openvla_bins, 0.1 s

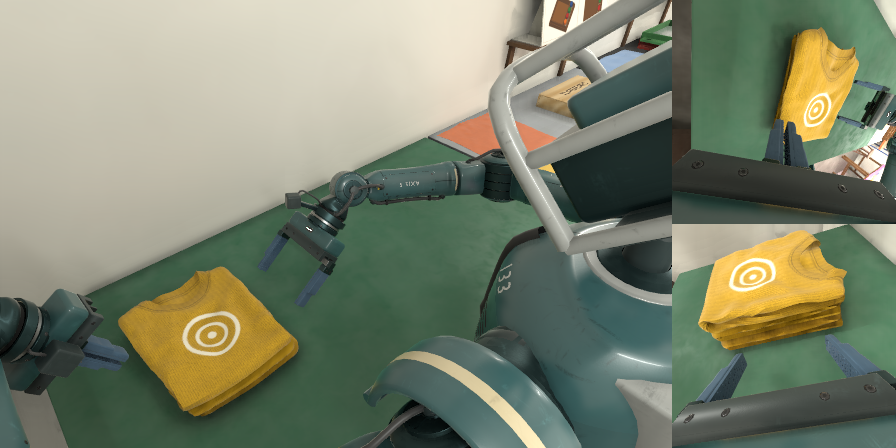R -97 105 828, -58 82 1, -64 -46 61, 109. L -298 179 606, 39 45 81, 61 -78 14, 4. Base. Camera 638, -1 -79 -62

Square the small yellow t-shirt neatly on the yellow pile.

128 128 128 128 128 128 254 124 133 134 129 129 128 16 128 128 128
